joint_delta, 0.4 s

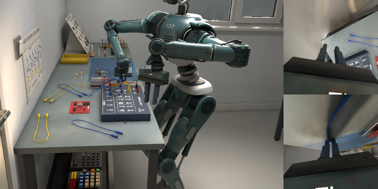R joints 84 47 -130 127 -107 102 -159, 224 -331 16, -27 -66 -70, 92 -38 0, 9. L joints 124 86 -120 115 -94 89 -118, 385 434 185, 12 9 -99, 57 -82 -1, 26. Torso joints 386. Base. Camera 845 1412 628, -37 -86 -36, -92 38 4

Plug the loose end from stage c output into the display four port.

R579543548571585549505491 L500501500500500500500500 B500500500
